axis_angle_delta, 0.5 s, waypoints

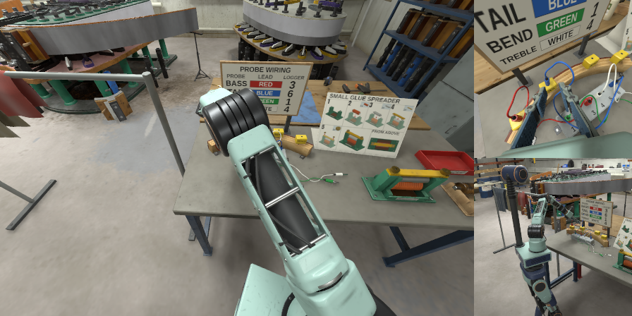R 657 406 171, 69 -16 -70, -7 -99 16, 32. Base. Camera -6 163 711, 62 24 -74, 35 -94 0

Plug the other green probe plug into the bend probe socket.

position: -5.8 -8.6 4.1; rotation: -0.78 0.45 0.43 31.2
base: 0.0 0.0 0.0
